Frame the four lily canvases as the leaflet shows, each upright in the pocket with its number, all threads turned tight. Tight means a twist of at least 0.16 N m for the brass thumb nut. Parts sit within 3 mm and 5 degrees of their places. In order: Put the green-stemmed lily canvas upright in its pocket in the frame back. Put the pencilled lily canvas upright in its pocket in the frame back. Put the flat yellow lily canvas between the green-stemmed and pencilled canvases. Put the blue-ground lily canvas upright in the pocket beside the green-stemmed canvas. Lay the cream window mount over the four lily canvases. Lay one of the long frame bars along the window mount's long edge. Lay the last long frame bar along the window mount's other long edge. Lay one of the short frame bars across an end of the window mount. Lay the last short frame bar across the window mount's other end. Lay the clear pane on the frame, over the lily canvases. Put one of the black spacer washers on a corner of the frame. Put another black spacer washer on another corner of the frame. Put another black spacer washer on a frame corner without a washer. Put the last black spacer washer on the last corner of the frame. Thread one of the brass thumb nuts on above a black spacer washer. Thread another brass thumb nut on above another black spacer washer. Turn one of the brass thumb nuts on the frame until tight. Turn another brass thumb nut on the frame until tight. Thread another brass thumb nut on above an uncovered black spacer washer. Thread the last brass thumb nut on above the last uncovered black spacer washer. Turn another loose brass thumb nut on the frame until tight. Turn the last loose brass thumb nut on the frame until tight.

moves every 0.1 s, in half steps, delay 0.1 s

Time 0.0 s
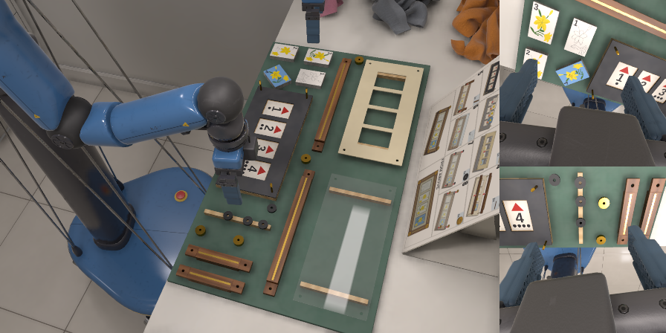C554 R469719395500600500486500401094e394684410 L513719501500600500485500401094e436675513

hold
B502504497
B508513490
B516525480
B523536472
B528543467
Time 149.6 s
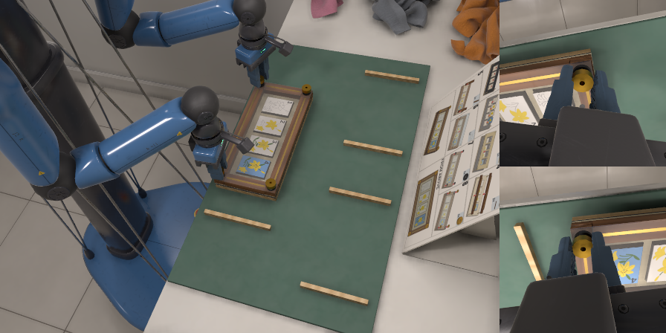C554 R453754424500600500546500589022e379709397 L477754494500600500580500561023e398707502

R499500498500616500500 L500500500500616500500
R499500498500618500500 L500500500500616500500
R499500498500618500500 L500500500500618500500
R499498498500616500500 L500500500500618500500
R500500500500616500500 L500500500500616500500
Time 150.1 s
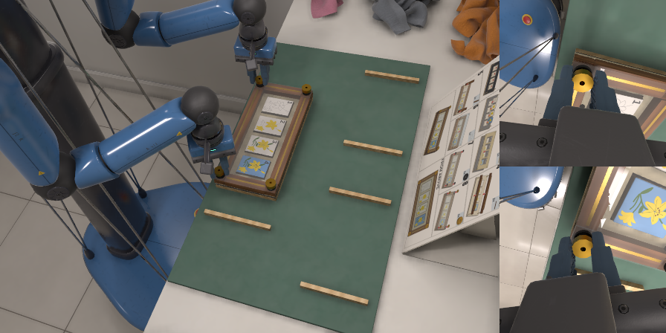C554 R453754424500600500600500498022e379709397 L477754494500600500589500455023e398707502

R500500500500618500500 L500500500500616500500
R500500500500618500500 L500500500500618500500
R500498500500616500500 L500500500500618500500
R498498501500616500500 L500500500500616500500
R498500501500618500500 L500500500500616500500
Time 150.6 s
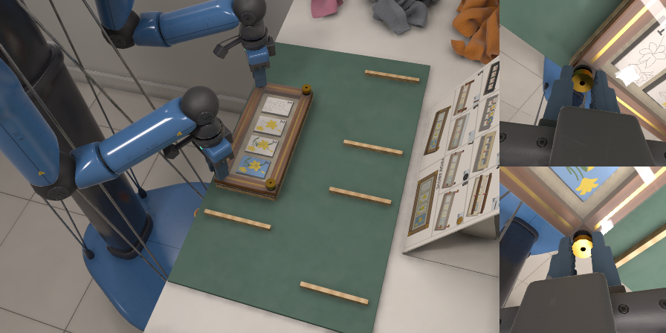C554 R453754424500600500541500409022e379709397 L477754494500600500498500400023e398707502

R500500500500618500500 L500500500500616500500
R500500500500616500500 L500500500500616500500
R500500500500616500500 L500500500500618500500
R500500500500616500500 L500500500500618500500
R500500500500618500500 L500500500500616500500
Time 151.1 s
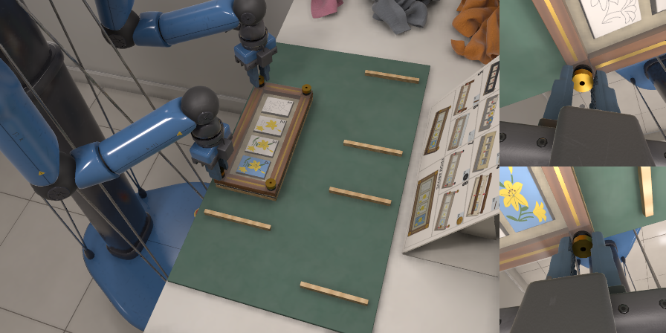C554 R453754424500600500436500423022e379709397 L477754494500600500409500459023e398707502

R500500500500618500500 L500500500500616500500
R500500500500616500500 L500500500500616500500
R500500500500616500500 L500500500500618500500
R500500500500616500500 L500500500500618500500
R500500500500616500500 L500500500500616500500
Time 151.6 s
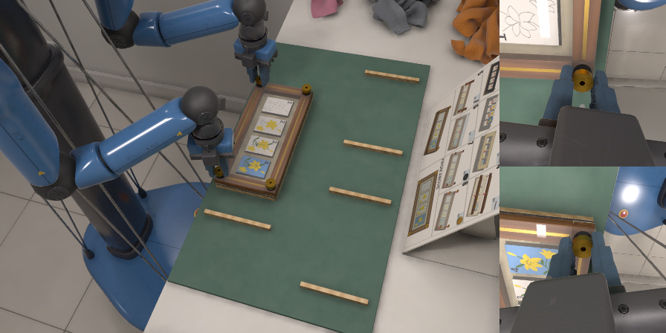C554 R453754425500600500403500524022e379709397 L477754494500600500423500564023e398707502

R500500500500618500500 L500500500500616500500
R500500500500610500510 L500502500500610500510
R500500500500568500508 L500500500500568500506
L500500500500522500500
R500498500500504500500 L500500500500504500500
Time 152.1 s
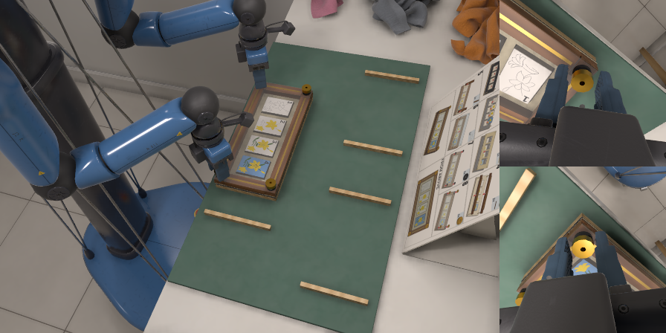C554 R453754424500600500446500584032e379709397 L477754494500600500487500599029e398707502

hold
L500500500
R500500500
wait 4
R500498500500450500500 L500500500500450500500
R500498500500400500500 L500498500500400500500
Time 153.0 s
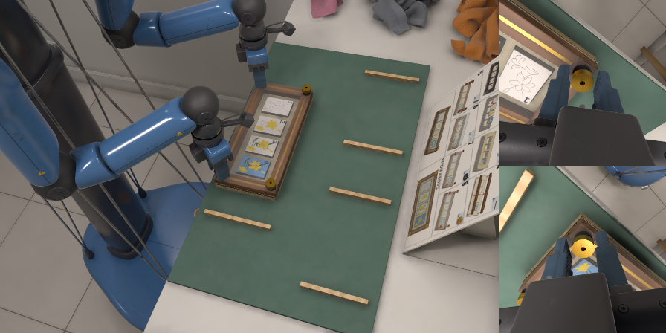C554 R453754424500600500442500581030e379709397 L477754494500600500482500598029e398707502

R500500500500384500500 L500498500500384500500
R500500500500384500500 L500500500500384500500
R498500501500382500500 L500500500500384500500
R498500501500382500500 L500500500500384500500
R500500500500384500500 L498500501500382500500
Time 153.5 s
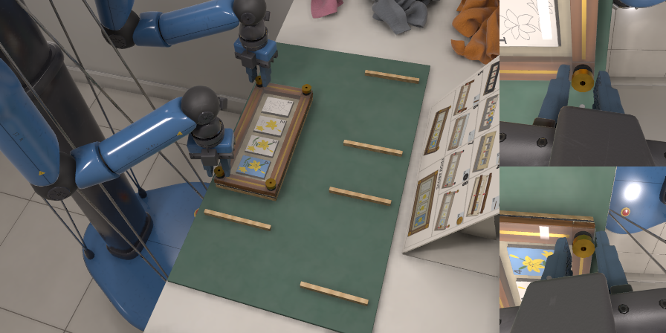C554 R453754425500600500401500484030e379709397 L477754494500600500404500528029e398707502

R500498500500384500500 L498500501500382500500
R499498498500384500500 L500498500500384500500
R499500498500384500500 L500498500500384500500
R500500500500384500500 L499500498500384500500
R500500500500382500500 L499500498500384500500
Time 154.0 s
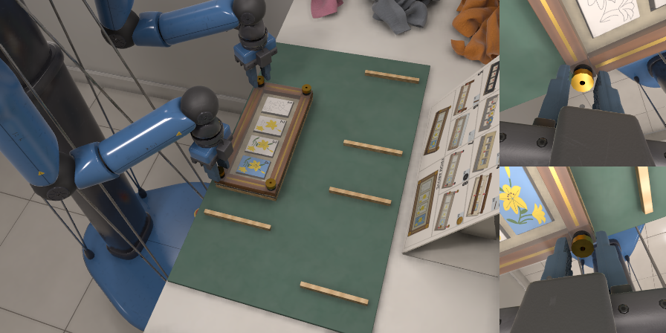C554 R453754424500600500471500404030e378709397 L477754494500600500433500426029e398707502

R500500500500382500500 L500500500498382501500
R500500500500384500500 L500500500498382501500
R500500500498384501500 L500500500500384500500
R500500500498384501500 L500500500500384500500
R500498500500384500500 L500498500500384500500
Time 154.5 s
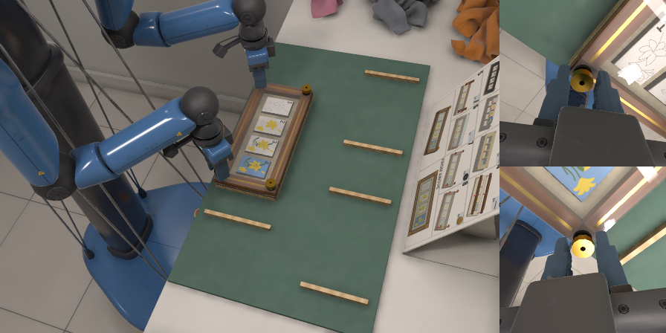C554 R453754424500600500581500441030e379709397 L477754494500600500548500412029e398707502

R500498500500384500500 L500498500500384500500
R500500500500382500500 L500500500500384500500
R500500500500382500500 L500500500500382500500
R500500500500384500500 L500500500500384500500
R500500500500384500500 L500500500500384500500
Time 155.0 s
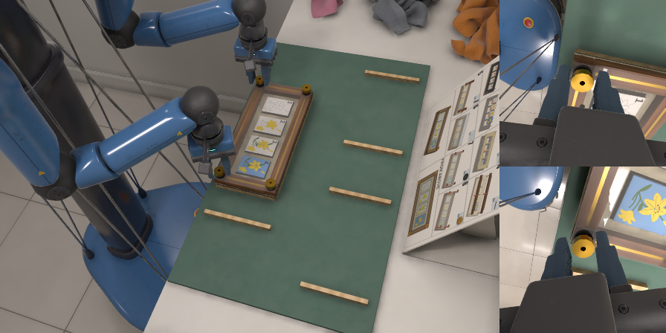C554 R453754424500600500593500537030e379709397 L477754494500600500600500493029e398707502

R500500500500384500500 L500500500500382500500
R500500500500392500481 L500500500500390500481
R500498500500432500500 L500500500500434500500
L500498500500478500500
hold
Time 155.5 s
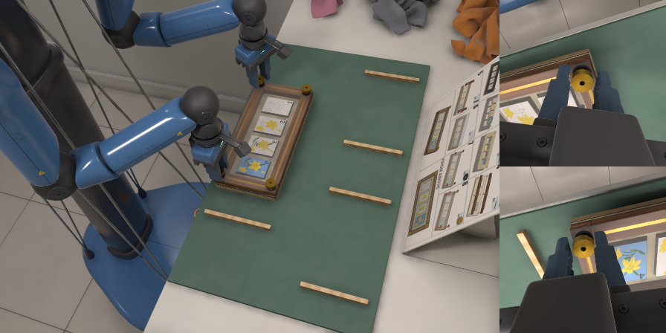C554 R453754424500600500533500594023e379709397 L477754494500600500570500571023e398707502

R500500500500500500500
hold
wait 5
R500502500500550500500 L500496500500550500500
R500502500500600500500 L500498500500600500500
R500502500500616500500 L500498500500614500500
